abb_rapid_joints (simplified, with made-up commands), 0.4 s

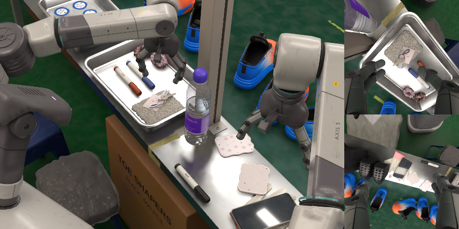R joints 162 56 -108 81 -67 116 116, 583 -347 311, 0 0 -100, 0 100 0, 126, tips 0 -75 146, 12 74 147, -12 74 147. L joints 129 14 -93 63 103 -97 -16, 789 91 122, 0 0 -100, -42 91 0, 70, tips 0 44 144, 12 -42 145, -12 -43 145. Torso joints 59. Camera -162 -609 1182, 57 40 -72, 59 -81 2
T_ROB_R: MoveAbsJ [162.3,56.0,-108.3,81.0,-67.0,115.7,116.0], v10, fine, tool0;
T_ROB_R: g_MoveTo 126.1;
T_ROB_R: Set_thumb [0.0,-74.9,145.6];
T_ROB_R: Set_index [11.5,73.6,146.7];
T_ROB_R: Set_middle [-11.5,73.6,146.7];
T_ROB_L: MoveAbsJ [129.2,13.9,-93.2,63.0,102.7,-96.9,-15.6], v10, fine, tool0;
T_ROB_L: g_MoveTo 69.5;
T_ROB_L: Set_thumb [0.0,44.3,144.5];
T_ROB_L: Set_index [11.5,-42.1,145.1];
T_ROB_L: Set_middle [-11.5,-42.7,145.0];
Set_torso [59.3];

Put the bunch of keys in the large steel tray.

T_ROB_L: MoveAbsJ [130.0,13.3,-92.8,61.7,103.1,-98.1,-16.1], v30, fine, tool0;
T_ROB_L: g_MoveTo 68.6;
T_ROB_L: Set_thumb [0.0,43.8,144.1];
T_ROB_L: Set_index [11.5,-42.6,145.3];
T_ROB_L: Set_middle [-11.5,-43.2,145.3];
